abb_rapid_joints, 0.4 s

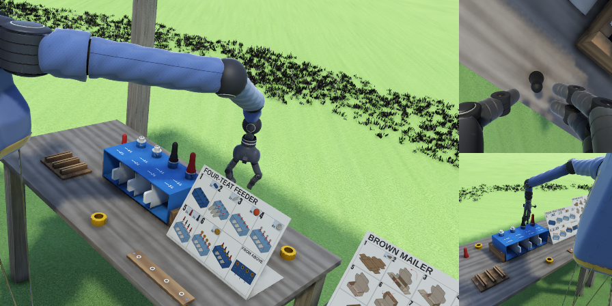R joints 86 62 -115 69 -63 8 3, 753 -736 120, 0 0 -100, -11 99 0, 48, tips 0 -36 177, 15 35 178, -15 34 178. Torso joints 883. Base. Camera -1003 -1114 1093, 88 22 -43, 31 -94 14
MoveAbsJ [85.8,61.9,-114.5,68.7,-62.5,7.8,2.8], vmax, fine, tool0;
g_MoveTo 48.4;
Set_thumb [0.0,-36.3,176.7];
Set_index [15.2,34.7,178.0];
Set_middle [-15.2,34.5,178.1];
Set_torso [883.4];
Set_base [0.0,0.0,0.0];

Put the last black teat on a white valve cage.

MoveAbsJ [84.7,61.6,-114.4,68.2,-61.7,7.8,2.8], vmax, fine, tool0;
g_MoveTo 48.6;
Set_thumb [0.0,-36.1,176.7];
Set_index [15.2,34.8,177.9];
Set_middle [-15.2,34.2,178.0];
